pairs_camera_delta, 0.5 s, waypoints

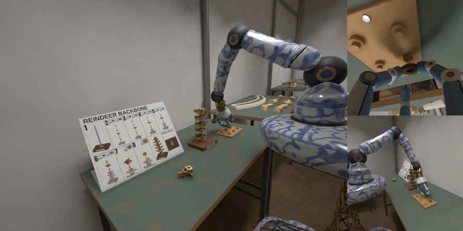R 365 62 1054, 44 70 56, -8 -59 80, 36, tips 0 -13 146, 26 15 148, -31 18 146. Base. Camera 1168, -8 -96 -26

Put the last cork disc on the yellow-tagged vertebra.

position x=-38 y=-121 z=-58 rotation rx=-0.1 ry=-0.4 rz=+0.0 grip=-14 thumb thumb_x=+0 thumb_y=+5 thumb_z=+0 index index_x=-9 index_y=-6 index_z=-3 middle middle_x=+0 middle_y=+0 middle_z=+0 | base forward=+0 left=+0 turn_left=+0.0
